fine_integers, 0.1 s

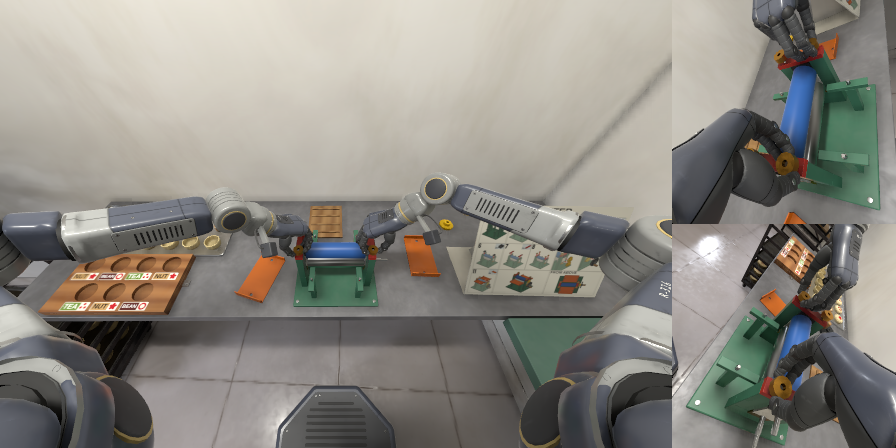R 471 -104 1020, 0 0 -100, 7 100 0, 18, tips 15 31 124, 23 65 125, 6 64 125, -10 41 56, -22 41 51. L 469 106 1020, 0 1 -100, -59 81 1, 19, tips 16 -31 124, 24 -65 125, 5 -65 125, -10 -41 56, -21 -41 51. Base. Head 0 48. Camera 113 0 1527, 67 0 -75, 0 -100 0
47119,-10373,102011,1078,31394,46,1844,1451,3100,12373,2347,6486,12490,586,6403,12490,-958,4147,5640,-2173,4131,5128,46928,10557,102003,-9788,29848,126,1856,1635,-3108,12393,2354,-6451,12494,539,-6476,12526,-1006,-4132,5649,-2148,-4104,5133,0,0,0,16,8392

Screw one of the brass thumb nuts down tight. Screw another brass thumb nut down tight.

47026,-10370,102056,5166,30991,42,383,1800,5579,11465,2145,5069,12019,552,5123,11943,-1058,4347,5540,-2147,4147,5080,47036,10553,102048,-5813,30897,-4,394,1535,-5008,11693,2254,-5551,12194,614,-5427,12134,-1006,-4332,5549,-2093,-4071,5195,-6,2,1,20,8393
